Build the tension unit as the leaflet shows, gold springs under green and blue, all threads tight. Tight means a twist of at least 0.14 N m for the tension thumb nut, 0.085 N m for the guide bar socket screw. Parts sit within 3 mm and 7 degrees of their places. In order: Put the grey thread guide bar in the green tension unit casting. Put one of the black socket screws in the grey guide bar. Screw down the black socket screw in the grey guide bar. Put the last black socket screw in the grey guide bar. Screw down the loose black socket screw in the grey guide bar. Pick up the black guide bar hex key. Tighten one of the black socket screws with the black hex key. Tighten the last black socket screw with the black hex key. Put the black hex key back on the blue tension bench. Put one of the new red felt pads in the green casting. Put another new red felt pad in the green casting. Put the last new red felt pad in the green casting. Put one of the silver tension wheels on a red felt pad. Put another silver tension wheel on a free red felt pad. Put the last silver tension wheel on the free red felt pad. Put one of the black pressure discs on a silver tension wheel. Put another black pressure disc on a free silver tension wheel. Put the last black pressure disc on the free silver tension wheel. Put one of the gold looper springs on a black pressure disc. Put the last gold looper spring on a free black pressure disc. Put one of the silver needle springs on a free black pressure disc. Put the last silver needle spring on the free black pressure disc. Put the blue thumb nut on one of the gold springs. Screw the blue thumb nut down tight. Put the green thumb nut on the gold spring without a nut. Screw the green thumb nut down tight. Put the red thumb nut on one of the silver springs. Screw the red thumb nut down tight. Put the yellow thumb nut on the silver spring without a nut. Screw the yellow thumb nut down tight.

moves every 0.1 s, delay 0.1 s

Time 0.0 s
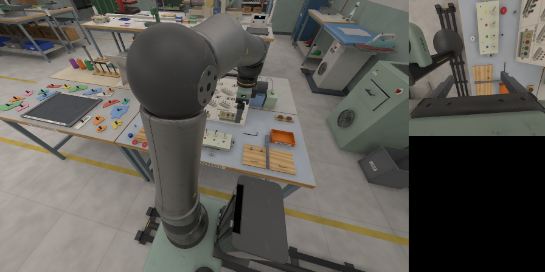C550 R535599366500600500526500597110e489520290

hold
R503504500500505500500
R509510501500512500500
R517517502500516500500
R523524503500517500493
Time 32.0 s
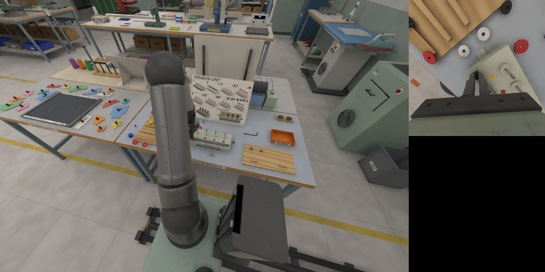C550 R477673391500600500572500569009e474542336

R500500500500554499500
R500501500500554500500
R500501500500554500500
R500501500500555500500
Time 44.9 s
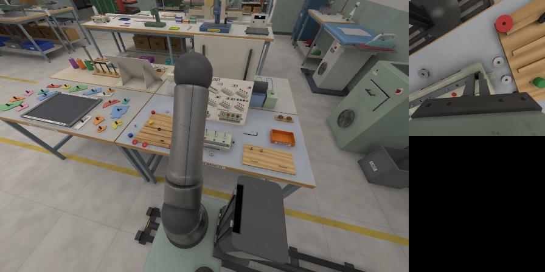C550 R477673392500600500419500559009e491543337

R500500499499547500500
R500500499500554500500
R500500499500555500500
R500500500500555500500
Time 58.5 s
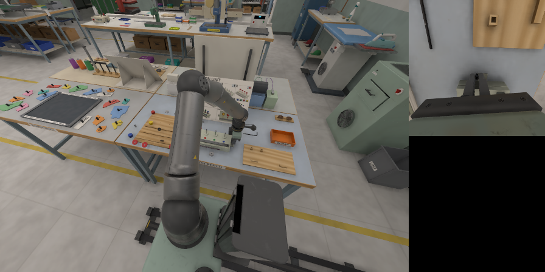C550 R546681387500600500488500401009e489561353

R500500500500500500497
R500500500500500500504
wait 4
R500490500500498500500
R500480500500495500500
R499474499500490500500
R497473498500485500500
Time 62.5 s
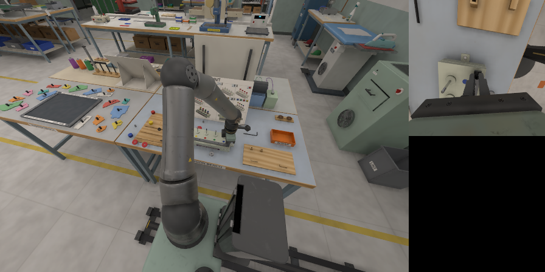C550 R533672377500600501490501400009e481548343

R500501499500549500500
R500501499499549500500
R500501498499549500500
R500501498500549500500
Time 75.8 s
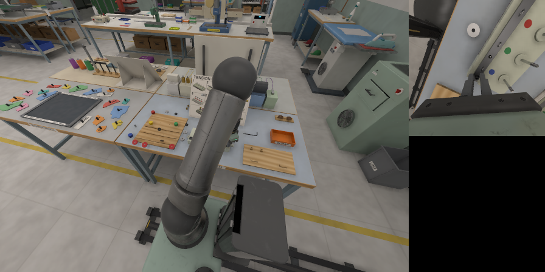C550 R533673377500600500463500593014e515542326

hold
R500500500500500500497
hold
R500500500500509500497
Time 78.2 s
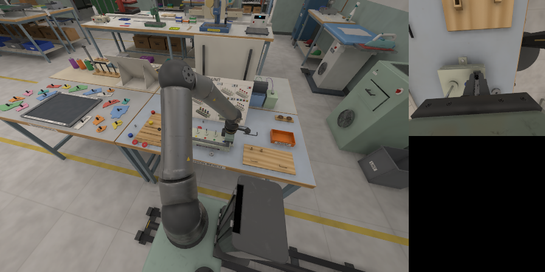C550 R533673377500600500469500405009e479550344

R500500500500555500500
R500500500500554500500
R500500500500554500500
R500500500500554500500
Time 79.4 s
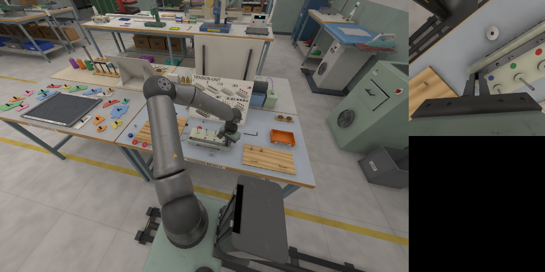C550 R533673377500600500426500568009e461565354

R500500500500499500506
hold
hold
hold
R500500500500492500500e499501500
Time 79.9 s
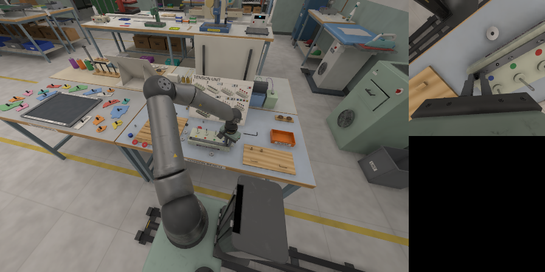C550 R533673377500600500426500567015e461565354

R500500500500470500500
R499500499500452500500
R499500497499446500500
R500500500500445500500
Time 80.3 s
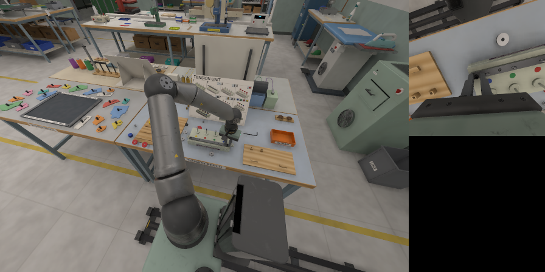C550 R533673377500600500406500533015e463562352

R500500501500445500500
R500499500500445500500
R499500499500445500500
R500500500500446500500
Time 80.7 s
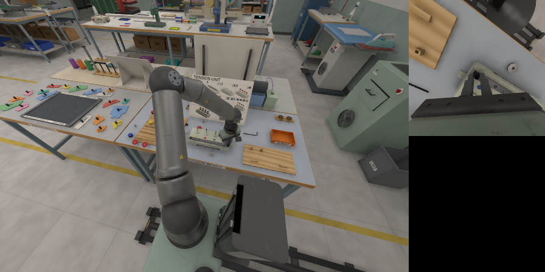C550 R533673377500600500412500452015e470555349

R500499500500446500500
R500499500500445500500
R500500500500445500500
R500500500500446500500
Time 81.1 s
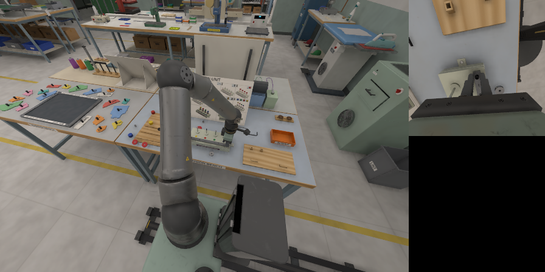C550 R533673377500600500467500406015e478549344

R500500500499446500500
R500499500499446500500
R500500500500446500500
R500500500500446501500
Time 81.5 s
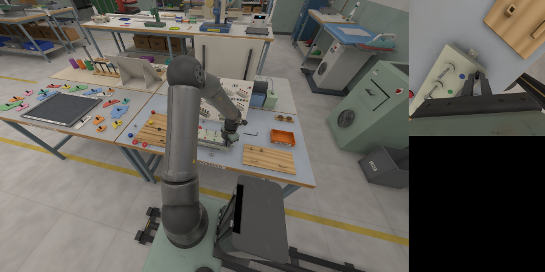C550 R533673377500600500556500417015e487545340

R500500500500445500500
R500500497500445500500
R500500494499446500500
R500500492498446500500
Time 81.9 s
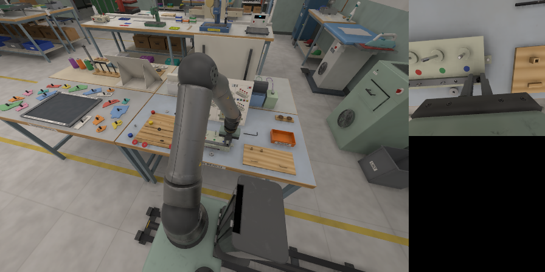C550 R533673379501600502599499486014e495543335

R499499500499445500500
R499500499499445500500
R500500499500446500500
R500501500500446500500
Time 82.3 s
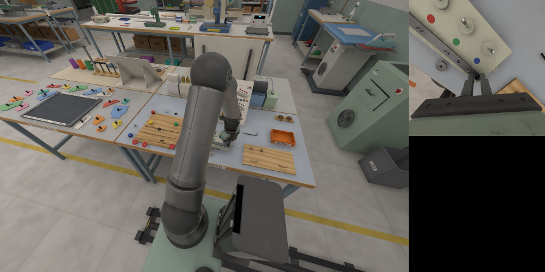C550 R533672377500600500577500564015e503541332

R500500500500446500500
R500499500500446500500
R501500500500445500500
R501500501500454500500
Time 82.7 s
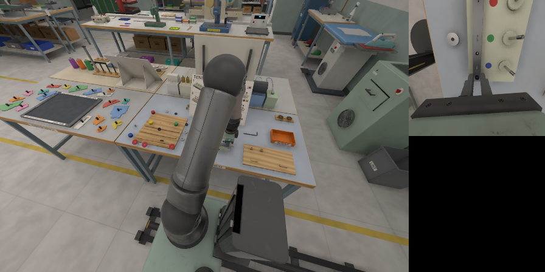C550 R533672377500600500505500600015e511541328

R500500500500476500500
R499500500
hold
R500500500500500500494
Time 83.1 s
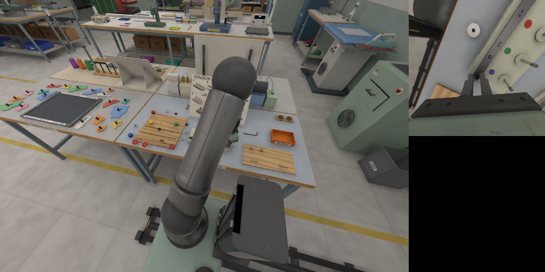C550 R533672377500600500463500593015e515541326

R500500500
hold
R500500500500501500497
hold
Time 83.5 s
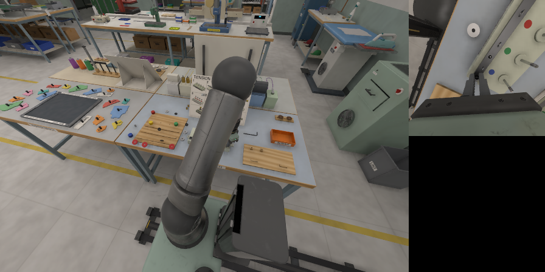C550 R533672377500600500462500593009e515541326

R500500500500500500497
R500500500500508500497
R500500500500530500497
R500500500500548500497
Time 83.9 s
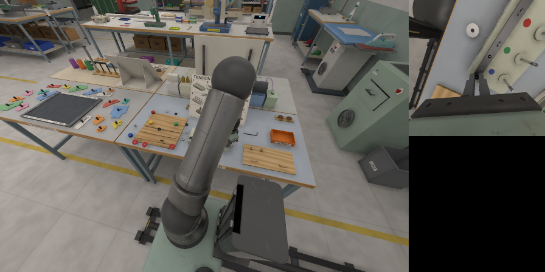C550 R533672377500600500467500595009e514541326

R500500500500554500497e480500510
R500500500500554500497
R500500500500554500497
R500500500500554500497
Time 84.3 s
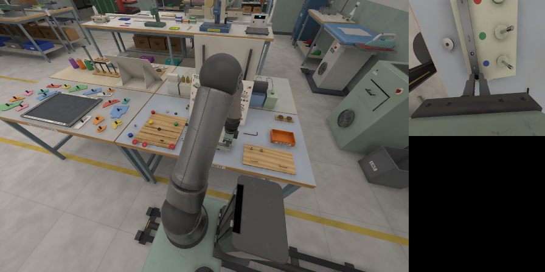C550 R533672377500600500543500590009e506541330

R500500500500554500497
R500500500500555500497
R500500500500555500500
R500500500500554500497
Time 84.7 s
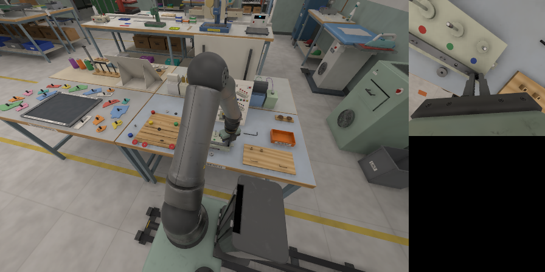C550 R533672377500600500596500529009e499542334

R500501500500554500497
R500501500500554500500
R500501500500554500497
R500501500500554500497
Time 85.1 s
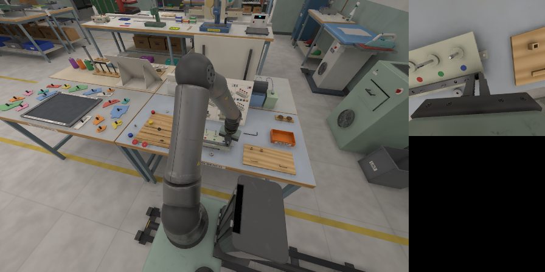C550 R533672377500600500586500449009e491544338

R500501500500554500500
R500501500500555500500
R500501500500555500500
R499501500500554500500
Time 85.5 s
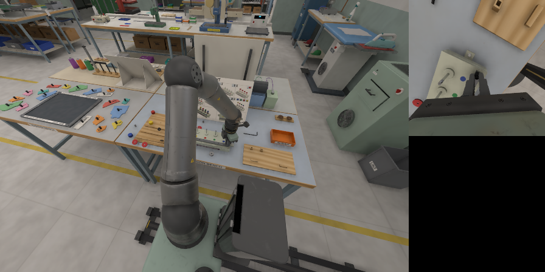C550 R533672377500600500520500402009e483547342

R499501500500554500497
R500501500500554500497
R500501500500554500497
R500501500500555500497
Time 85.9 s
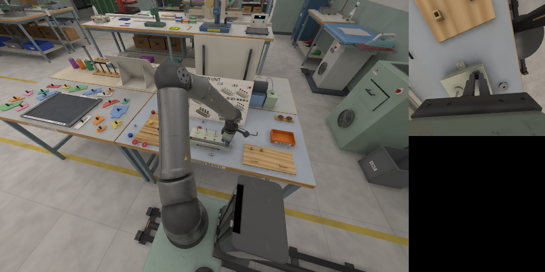C550 R533672377500600500441500419009e474552346

R499501500500555500497
R500501500500554500500
R500501500500554500497
R500501500500554500497e483519510
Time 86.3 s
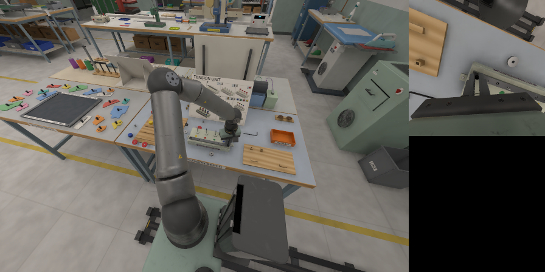C550 R533672377500600500402500479009e467558350

R500501500500554500497
R500501500500546500497
R500501500500525500497
hold
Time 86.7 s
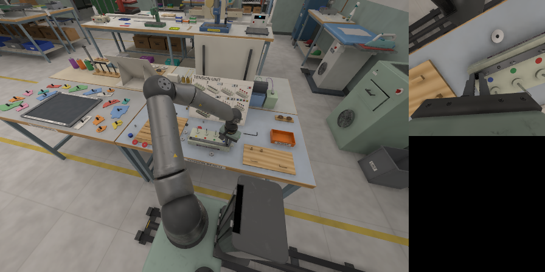C550 R533673377500600500422500562009e460566354

R500501500500501500497
R500501500500500500497
R500501500500499500505
hold
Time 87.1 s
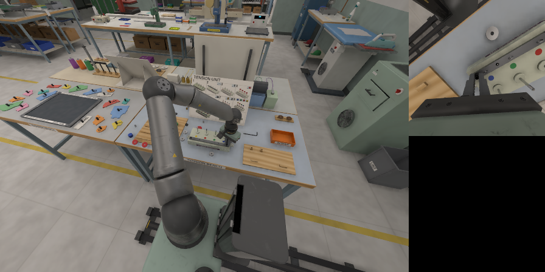C550 R533673377500600500426500568009e460566354

hold
hold
R500500500500492500500
R500500500500470500500
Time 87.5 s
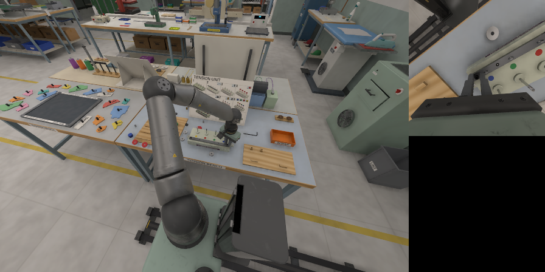C550 R533673377500600500425500566014e460566354

R500500499499452500500
R499500497499446500500
R500500500500445500500
R500499500500445500500
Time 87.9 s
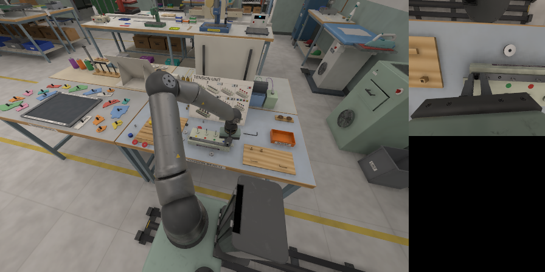C550 R533673377500600500401500512014e465561352

R500499500500445500500e514487492
R500500500500445500500
R500500500500446500500
R500499500500446500500
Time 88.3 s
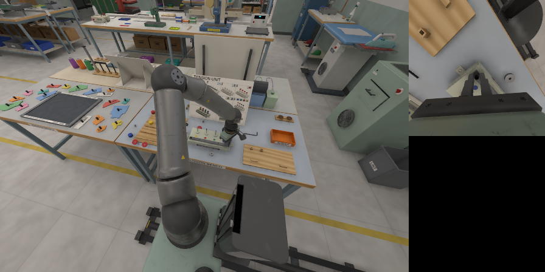C550 R533673377500600500431500427014e471554348

R500500500500446500500
R500500500500446500500
R500500500500445500500
R500499500500445500500
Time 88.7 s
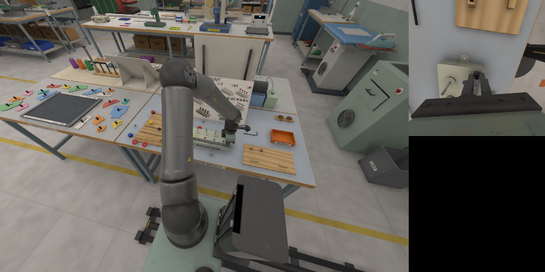C550 R533673377500600500507500400014e480549344

R500500500500446500500
R500500500500446500500
R500500500499446500500
R500500500499445500500
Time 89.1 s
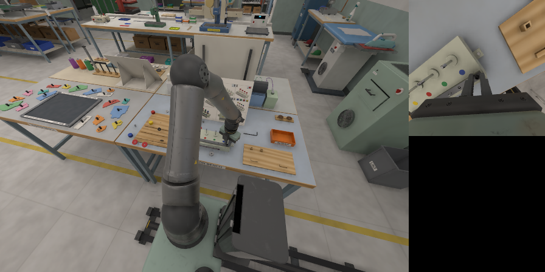C550 R533672377500600501579500438015e488545339

R499500497499445500500
R500499500500446500500
R500500500500446500500
R500500500500446500500
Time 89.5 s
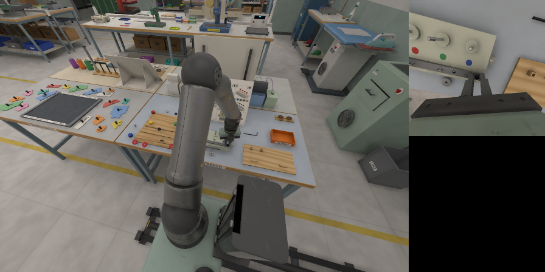C550 R533672377500600500599500517014e496542335

R500500499500446501500
R500500500500446500500
R500500500500446500500
R499500500500445500500
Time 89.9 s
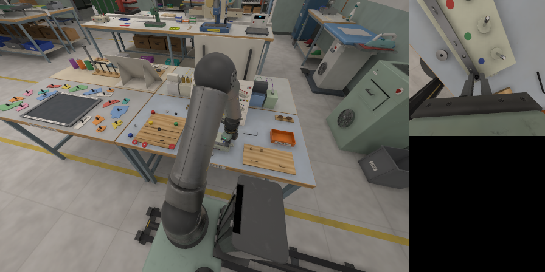C550 R533672377500600500554500584014e504541331

R501499500500445500500
R500499500500446500500
R500500500500455500500
R500501500500476500500
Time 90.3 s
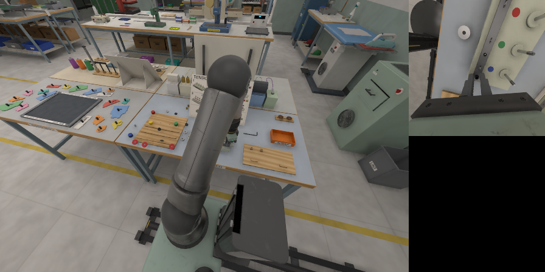C550 R533672377500600500475500597014e512541327

R500500500
hold
R500500500500500500494
hold
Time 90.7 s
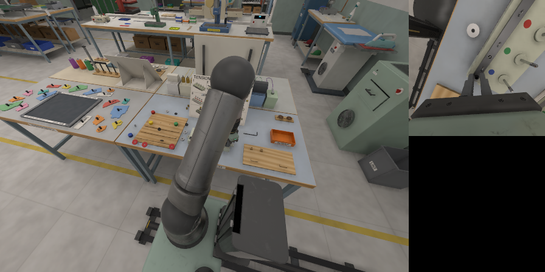C550 R533672377500600500463500593014e514541326

R500500500500500500497
hold
R500500500500509500497
R500500500500530500500
R500500500501548500500
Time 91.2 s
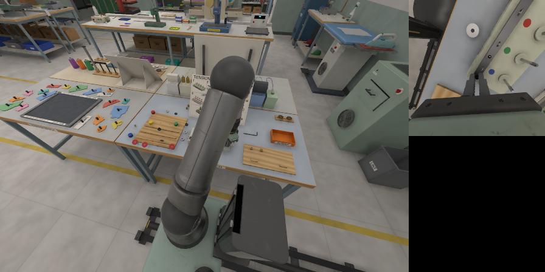C550 R533672377500600500468500595008e513541326

R500500500501554500500
R500500500500554500500
R500500500499554500500
R500500500500554500500
